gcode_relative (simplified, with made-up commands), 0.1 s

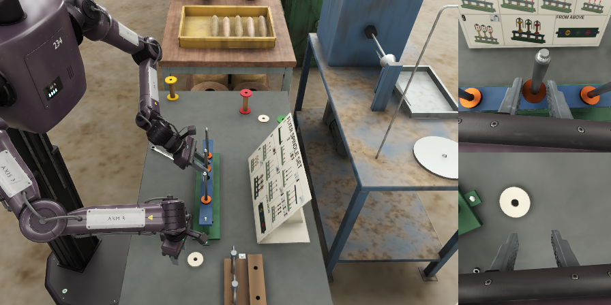R 497 -156 71, 0 0 -100, -1 -100 0, 45. L 487 147 153, 69 14 -71, 20 -98 0, 32. Base. Camera 789 -678 1124, -18 67 -72, 96 27 2

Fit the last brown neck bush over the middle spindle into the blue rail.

T2 G91 G1 X-0.4 Y-0.3 Z-7.1 A0.0 B0.0 C0.0 S22.5
